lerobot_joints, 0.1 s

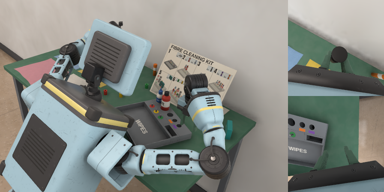R joints 154 63 -81 115 -63 114 -126, 413 -315 151, 1 0 -100, 8 -100 0, 52. L joints 141 42 -88 52 73 -70 28, 773 473 132, 62 19 -76, 30 -95 1, 29. Torso joints 250. Base. Camera -420 -804 920, 61 56 -56, 70 -71 6
{"right_j1.pos": 153.9, "right_j2.pos": 63.2, "right_j3.pos": -81.0, "right_j4.pos": 115.0, "right_j5.pos": -63.3, "right_j6.pos": 113.8, "right_j7.pos": -126.3, "right_grip.pos": 47, "left_j1.pos": 141.0, "left_j2.pos": 42.3, "left_j3.pos": -87.9, "left_j4.pos": 51.7, "left_j5.pos": 72.8, "left_j6.pos": -69.8, "left_j7.pos": 28.4, "left_grip.pos": 27, "t1.pos": 250.1, "forward.pos": 0.0, "left.pos": 0.0, "turn_left.pos": 0.0}

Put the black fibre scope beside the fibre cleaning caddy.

{"right_j1.pos": 153.9, "right_j2.pos": 63.2, "right_j3.pos": -81.0, "right_j4.pos": 115.0, "right_j5.pos": -63.3, "right_j6.pos": 113.8, "right_j7.pos": -126.3, "right_grip.pos": 47, "left_j1.pos": 142.4, "left_j2.pos": 47.1, "left_j3.pos": -87.4, "left_j4.pos": 65.2, "left_j5.pos": 71.7, "left_j6.pos": -74.0, "left_j7.pos": 34.8, "left_grip.pos": 0, "t1.pos": 250.1, "forward.pos": 0.0, "left.pos": 0.0, "turn_left.pos": 0.0}
